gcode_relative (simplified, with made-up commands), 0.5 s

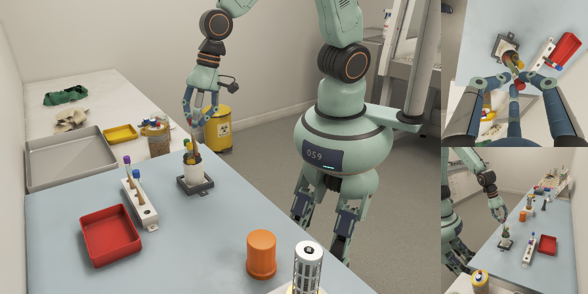R 442 -195 199, 31 -8 -95, 88 -36 31, 16, tips 0 -15 146, 14 9 147, -14 7 147. Base. Camera 1002 418 554, -64 -61 -47, -66 75 -5

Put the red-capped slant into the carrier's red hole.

G91 G1 X-0.7 Y-0.3 Z-52.5 A0.0 B0.0 C0.0 S0.3
